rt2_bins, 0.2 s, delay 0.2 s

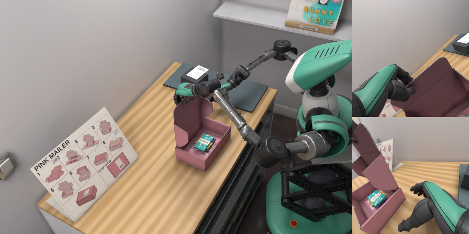R 539 -66 949, 5 77 -64, 100 -7 0, 93, tips 15 -7 124, 21 101 125, 4 100 125, -12 101 122, -27 98 105. L 661 131 1151, 26 -11 -96, -83 49 -28, 0, tips 16 -41 123, 23 -53 125, 5 -52 124, -12 -50 122, -28 -52 110. Base. Camera 392 1278 2173, 19 -70 -69, -98 -19 -8

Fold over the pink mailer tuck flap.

0 128 128 128 128 128 128 10 128 128 128 128 128 128 128 128 128 128 128 128 128 128 128 128 128 128 128 128 128 255 128 128 128 128 128 128 128 128 128 128 128 128 128 128 128 128 128 128
